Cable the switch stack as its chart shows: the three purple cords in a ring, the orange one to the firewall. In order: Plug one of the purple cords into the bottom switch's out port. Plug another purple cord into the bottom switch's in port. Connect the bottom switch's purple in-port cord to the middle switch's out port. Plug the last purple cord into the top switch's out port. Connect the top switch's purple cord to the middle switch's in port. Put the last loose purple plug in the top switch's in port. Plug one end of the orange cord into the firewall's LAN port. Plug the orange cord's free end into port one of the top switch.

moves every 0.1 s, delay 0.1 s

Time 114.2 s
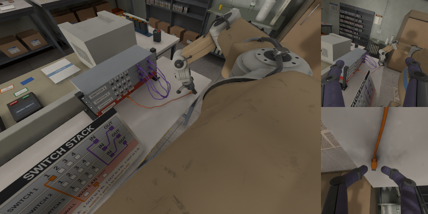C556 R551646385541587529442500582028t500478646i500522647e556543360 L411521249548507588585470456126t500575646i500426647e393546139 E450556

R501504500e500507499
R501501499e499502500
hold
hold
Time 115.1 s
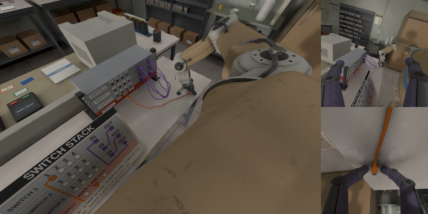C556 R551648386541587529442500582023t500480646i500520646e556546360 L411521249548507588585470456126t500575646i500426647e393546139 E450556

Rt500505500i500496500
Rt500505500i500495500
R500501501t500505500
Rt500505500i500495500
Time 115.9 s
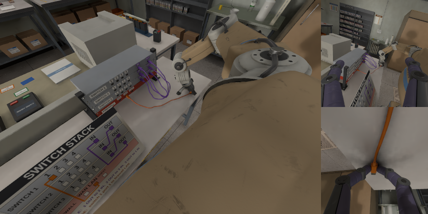C556 R552648386541586528442501582011t500485647i500512647e556546360 L411521249548507588585470456126t500575646i500426647e393546139 E450556

Rt500531480i500457468
Rt500530481i500458469
Rt500530482
Rt500529483i500458470
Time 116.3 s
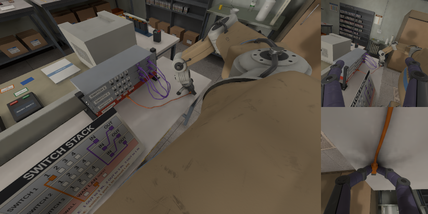C556 R551648386541587529442500582006t500488645i500511646e555546360 L411521249548507588585470456126t500575646i500426647e393546139 E450556

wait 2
R500496500
R499491499500499501500
R497484493500495502500t500527485i500460473
R492478486498491504500t500521489i500467480
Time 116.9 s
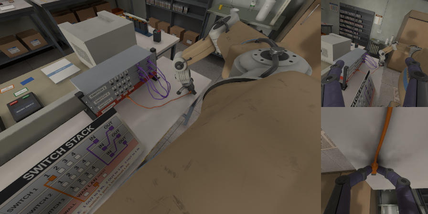C556 R551647385540587529442500581006t500488645i500511646e557545360 L411521249548507588585470456126t500575646i500426647e393546139 E450556

R486474476496487506500t500515493i500475487
R480472468494483507500t500518492i500472485
R475472462491479508500t500521490i500468481
R472473458489477509500t500525487i500465477
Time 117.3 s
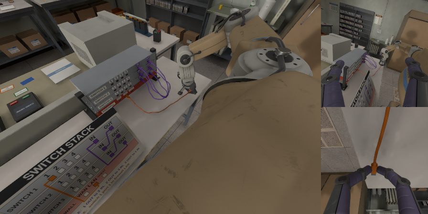C556 R544636376527591531427498568007t500487645i500511646e567539357 L411521249548507588585470456126t500575646i500426647e393546139 E450556

R470473455488476509500t500528484i500461473
R470474456488476507500t500530482i500458469
R466475458488475505500
R463476464490475504500e477486510
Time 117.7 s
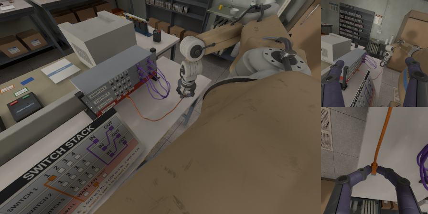C556 R531625358505598521408496539007t500488645i500511646e573536355 L411521249548507588585470456126t500575646i500426647e393546139 E450556

R458477471495475502500e459477514 Le499502502
R452479479500476501500e443468515
R448481489505477501500e434467508
R445481495509477502500e433465500
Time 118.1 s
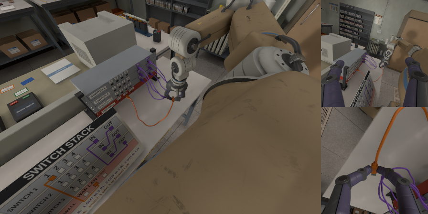C556 R512616345495599514400495503007t500488645i500511646e556527360 L411521249548507588585470456126t500575646i500426647e393546139 E450556

R443482497511476503500t500527484i500460472e437472494
R444482498511476504500t500522489i500466479e451484492
R443483498510476506500t500521489i500467480e462490491
R445484499509477507500t500516493i500474486
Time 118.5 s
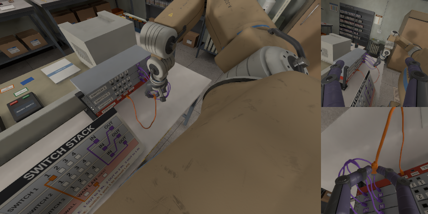C556 R487608344485595526406494467007t500488645i500511646e530515359 L411521249548507588585470456126t500575646i500426647e394546139 E450556

R445483500509477508500t500519491i500470483
R448484501508478508500t500523488i500466478
R453487504507481507500t500526486i500463475
R460491508505484506500t500528483i500459471
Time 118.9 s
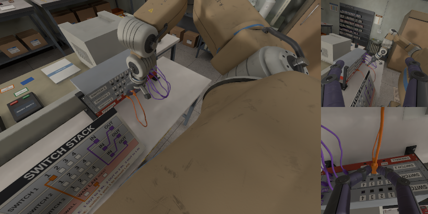C556 R463602344466589530423492436007t500487646i500511646e520514356 L411521249548507588585470456126t500575646i500426647e394546139 E450556

R471495511502488505500t500530482i500458469
R482497512501493503500
R489499510500496502500t500529483
R495500506500498501500t500527485i500460472
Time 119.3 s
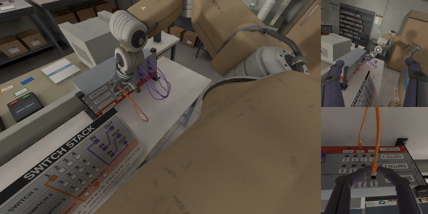C556 R448599348456586527437492423007t500488645i500511646e520517356 L411521249548507588585470456126t500575646i500426647e394546139 E450556

R499499503500499501500t500521489i500467479
R501499500t500515493i500475486
Rt500513495i500478489
hold
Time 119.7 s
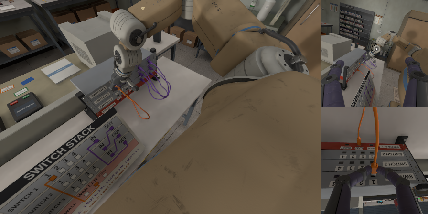C556 R446599350455585526439491422007t500487645i500511646e521518357 L411521249548507588585470456126t500575646i500426647e394546139 E450556

Rt500514494
hold
R502499500
R503499501
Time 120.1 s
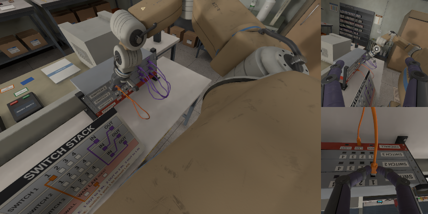C556 R446600350455585526438491422008t500486646i500511646e521518357 L411521249548507588585470456126t500575646i500426647e394546139 E450556

hold
R502499500
hold
hold
R500499500501500499500
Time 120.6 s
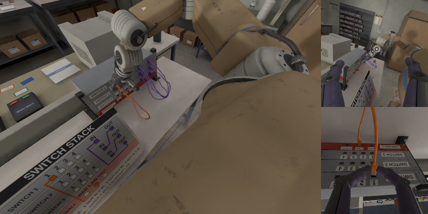C556 R447600350455585526438491422008t500486646i500511646e521518357 L411521249548507588585470456126t500575646i500426647e394546139 E450556

R499499500502501497500
R497499501503502496500
R495499502504503495500
R495499502504503496500
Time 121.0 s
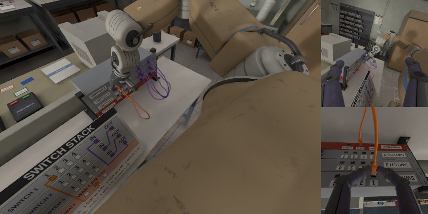C556 R446600350458586528437495422008t500486646i500511646e517517355 L411521249548507588585470456126t500575646i500426647e394546139 E450556

R496499502503502497500
R497499503
R497499504
R498498503
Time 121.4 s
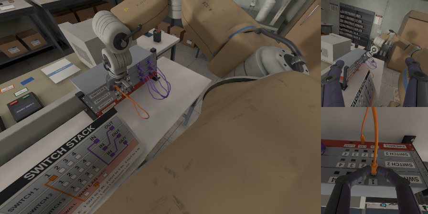C556 R444600352463587533435502424008t500486646i500511646e511516353 L411521249548507588585470456126t500575646i500426647e394546139 E450556

R499498502
hold
hold
R500499502t500519490i500472484
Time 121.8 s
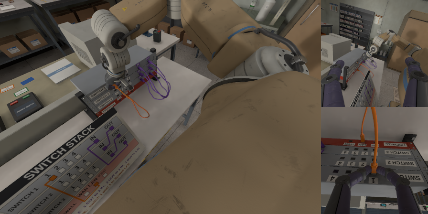C556 R442600352463587533435502424008t500486646i500511646e510516352 L411521249548507588585470456126t500575646i500426647e394546139 E450556

R499500503t500522489i500468481
R497500503t500525487i500465477
R496500504t500524488i500466478
R496499505t500524487i500465477
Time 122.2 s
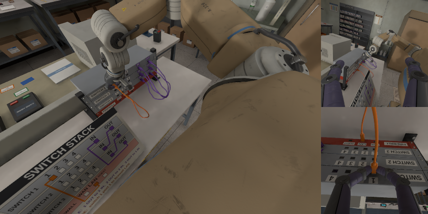C556 R442600353463587533435502424007t500487645i500511646e510516352 L411521249548507588585470456126t500575646i500426647e394546139 E450556

R495500505t500527485i500462474
R496500504t500530482i500458469
R496499504i500459470
hold
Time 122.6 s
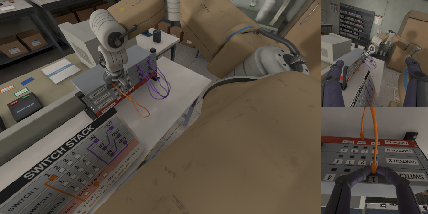C556 R440600355464587533435502424007t500487645i500510645e509517353 L411521249548507588585470456126t500575646i500426647e393546140 E450556

hold
R498499502
R500499501
R501499499
